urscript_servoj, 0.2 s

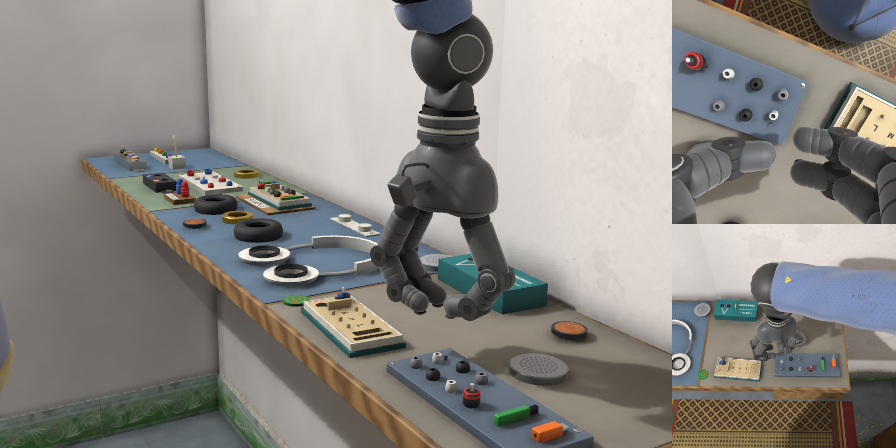R joints 125 12 -116 114 -59 24 59, 628 77 58, 0 1 -100, -67 74 1, 12, tips 0 -18 159, 15 17 160, -15 17 160. Torso joints 457. Camera 473 -696 361, 6 96 -26, 100 -6 0
servoj([2.1812, 0.2074, -2.0260, 1.9863, -1.0312, 0.4227, 1.0261])
rq_move(234)
set_thumb([0.000, -0.018, 0.159])
set_index([0.015, 0.017, 0.160])
set_middle([-0.015, 0.017, 0.160])
set_torso([0.457])

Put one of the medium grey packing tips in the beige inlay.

servoj([2.1861, 0.2679, -2.0690, 1.9832, -1.0446, 0.4139, 0.9721])
set_middle([-0.015, 0.017, 0.159])
